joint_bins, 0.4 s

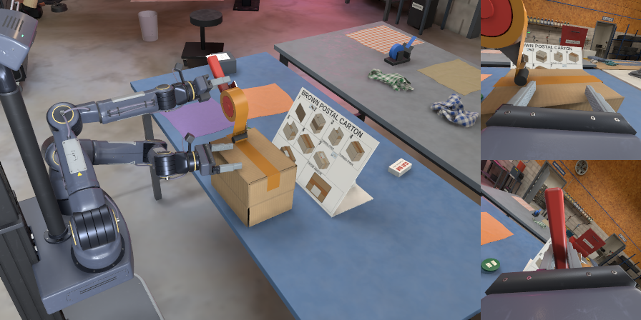R joints -85 76 -93 89 138 5 -128, 623 49 365, 100 0 1, -1 -69 73, 22. L joints 2 108 94 104 -9 -88 -118, 542 -149 204, 96 -26 -5, -26 -97 0, 100. Torso joints 420. Base. Camera -39 -1156 1083, 41 68 -61, 86 -51 1

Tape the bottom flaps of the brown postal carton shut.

127 131 143 114 113 108 125 0 128 128 128 128 128 128 128 232 128 128 128 128
